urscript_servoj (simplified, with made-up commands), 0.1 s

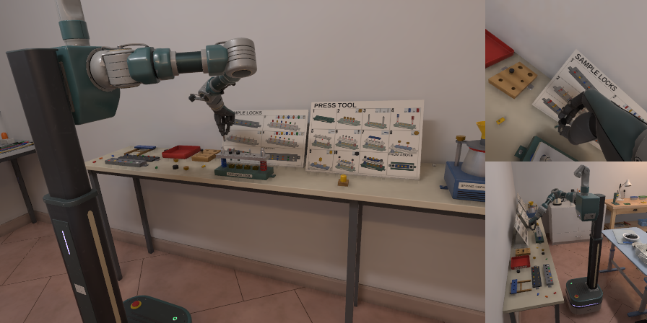R joints 94 64 -114 117 -137 54 -106, 527 -218 170, 1 0 -100, 100 -1 1, 7, tips 15 35 125, 24 57 126, 6 56 125, -10 43 56, -22 41 51. Torso joints 773. Base. Camera -623 -864 457, 85 42 -31, 42 -91 -8
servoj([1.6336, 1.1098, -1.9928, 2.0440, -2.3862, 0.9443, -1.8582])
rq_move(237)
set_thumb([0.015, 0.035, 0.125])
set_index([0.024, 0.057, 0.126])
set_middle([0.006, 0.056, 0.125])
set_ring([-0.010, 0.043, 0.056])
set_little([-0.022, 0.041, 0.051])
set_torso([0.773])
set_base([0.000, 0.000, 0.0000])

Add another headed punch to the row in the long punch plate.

servoj([1.6642, 1.3233, -2.0087, 2.0877, -2.3326, 0.8711, -2.0443])
rq_move(255)
set_thumb([0.018, 0.050, 0.120])
set_index([0.022, 0.047, 0.122])
set_middle([0.006, 0.051, 0.122])
set_ring([-0.010, 0.044, 0.056])
set_little([-0.021, 0.041, 0.051])
set_base([0.000, 0.000, 0.0001])
